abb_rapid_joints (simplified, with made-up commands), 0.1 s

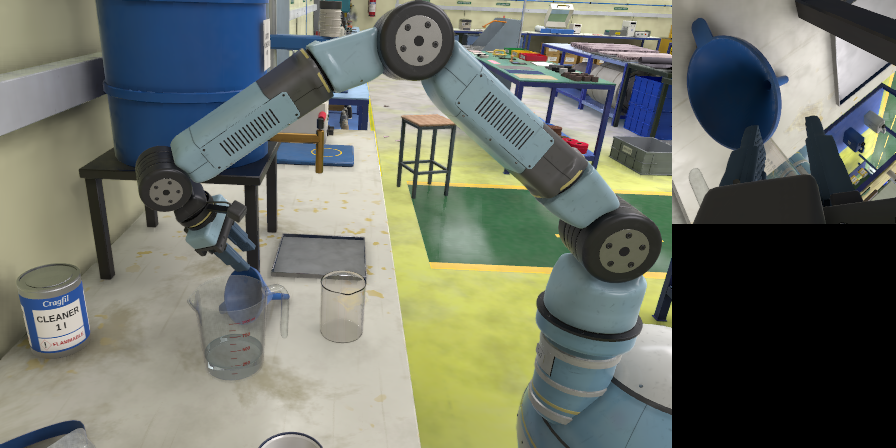R joints -1 46 11 79 -26 91 32, 823 7 132, -47 -41 -79, -10 -86 50, 35. Camera 636 909 586, 2 -92 -39, -100 -3 3
MoveAbsJ [-0.8,45.6,10.6,79.3,-25.8,90.7,31.7], v10, fine, tool0;
g_MoveTo 34.6;

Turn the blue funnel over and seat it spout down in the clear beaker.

MoveAbsJ [-1.9,51.4,8.5,70.5,-23.9,100.1,34.1], v400, fine, tool0;
